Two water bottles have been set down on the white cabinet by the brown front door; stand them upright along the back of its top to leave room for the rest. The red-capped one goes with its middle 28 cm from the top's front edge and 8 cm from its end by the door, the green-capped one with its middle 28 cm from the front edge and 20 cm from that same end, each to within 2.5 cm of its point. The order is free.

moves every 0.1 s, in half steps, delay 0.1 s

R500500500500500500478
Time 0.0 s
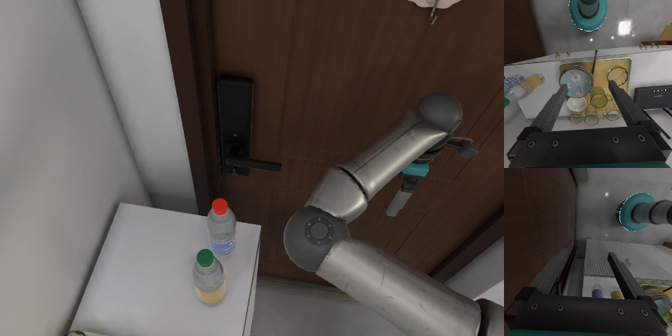C556 R574680355500600500482500402080e525632309 L486665251499600499483499401080e499619186

R488500499499500504500e496484492
R471500497502500511500e494466487
R448498495504500519500e491454477
R425496494506500528500e491444470
R410496491506500535500e492442466
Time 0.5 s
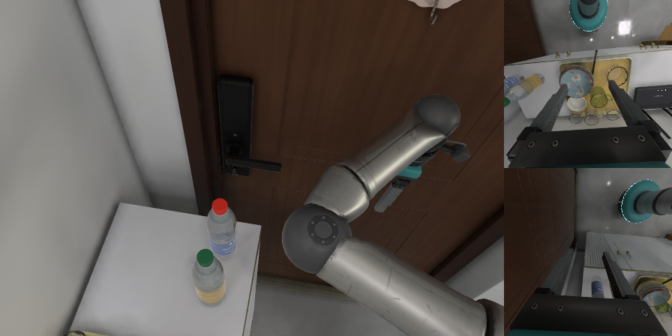C556 R565680355490599502482500402058e524626307 L486665251499600499483499401080e499619186

R404494489506500538500e493454467
R405496492507500536500
R405496492506500535500
R405494492505500537500
R406492490506498538500
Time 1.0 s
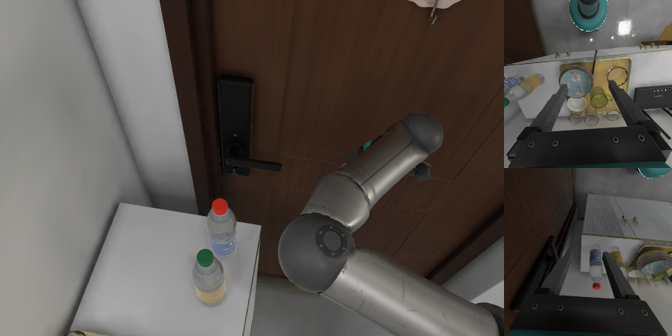C556 R540678352458590508482500402058e521615298 L486665251499600499483499401080e499619186

R407492491507498536500
R407492491507500536500
R407492491505500537500
R408490490505500537500
R408490490507500536500
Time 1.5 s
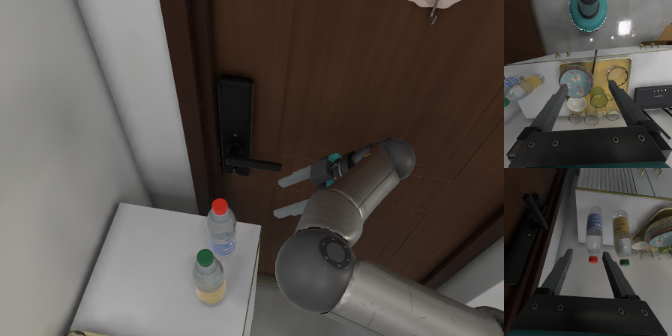C556 R514676350430571512483500401058e520612291 L486665251499600499483499401080e499619186

R408490490507500536500
R410490491507500536500
R416490492506500535500
R432492494505500529500
R453494495504500519500
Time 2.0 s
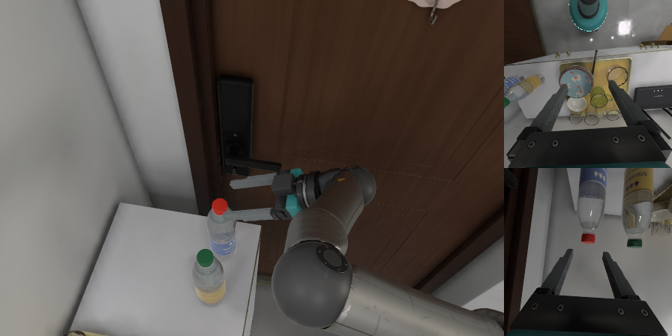C556 R491674348411544515483500401058e519611287 L486665251499600499483499401080e499619186

R473496497502500511500
hold
hold
hold
hold
R495514504
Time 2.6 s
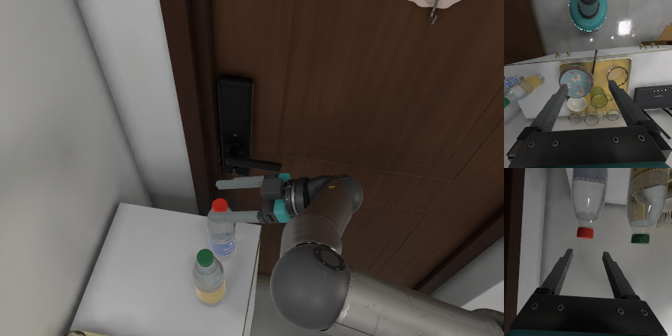C556 R486673347409537516483500401058e518612286 L486665251499600499483499401080e499619186

R487530508
R480544513
R477548513
R482540509
R488526507
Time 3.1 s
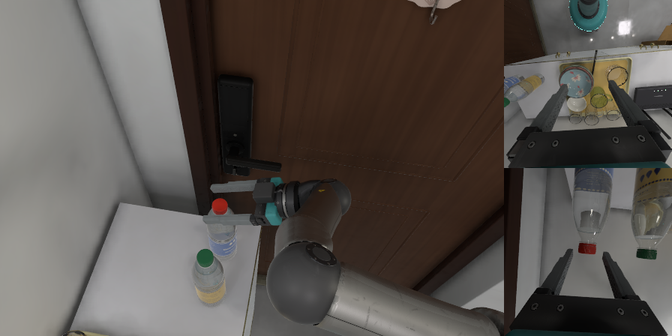C556 R482682349409537516483500401058e518618290 L486665251499600499483499401080e499619186

R495514504
hold
R500500500
hold
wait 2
R500500500500500500468
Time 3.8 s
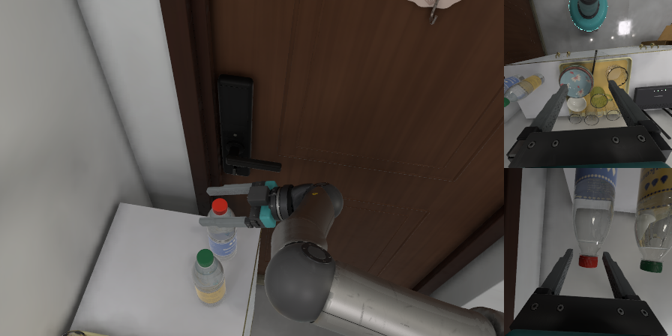C556 R481685350409537516483500401058e517621291 L486665251499600499483499401080e499619186

hold
hold
hold
hold
hold
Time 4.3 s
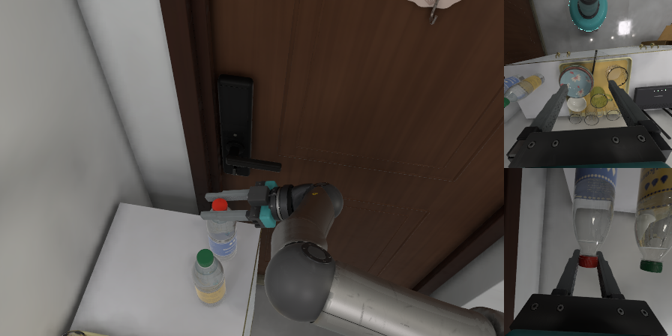C556 R481685350409537516483500401030e517621291 L486665251499600499483499401080e499619186

hold
R500500500500500500493
R499492502500500500504
R496480502
R475466505500502500500
R447462508
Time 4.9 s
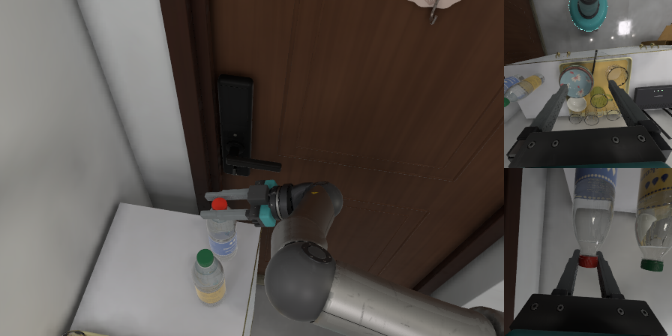C556 R480684351409538516483500402030e517620290 L486665251499600499483499401080e499619186

R420466512500504500500
R407482517500506500500
R401492519
R401496519502504501500
R400498520500506500500
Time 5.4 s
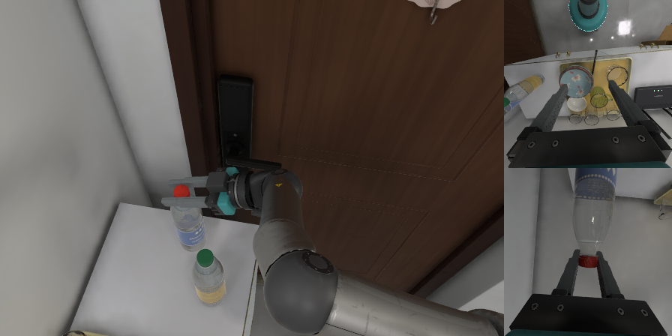C556 R460678355409538519480500402030e517618287 L486665251499600499483499401080e499619186

R401500519500506500500
R412506516500506500500
R431518514
R454526508500504500500
R479526506
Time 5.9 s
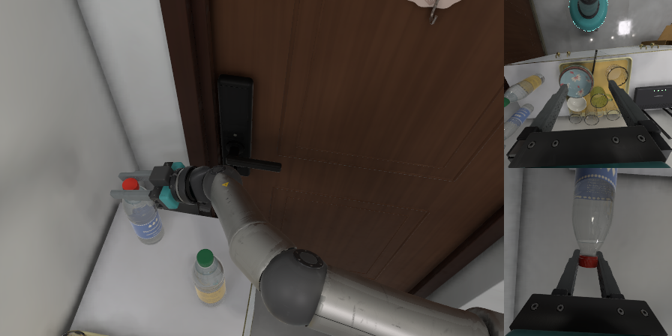C556 R435680359410538522476500403030e517627291 L486665251499600499483499401080e499619186

R494520501
R502514501
R500508500
hold
hold
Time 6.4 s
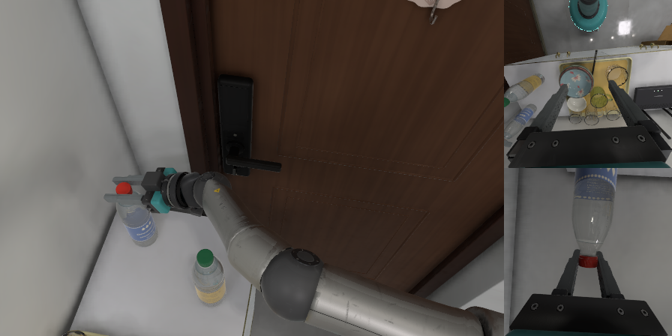C556 R432685360411538524475500403030e517632294 L486665251499600499483499401080e499619186

hold
R500504500500500500528
hold
R500502500
R503498499
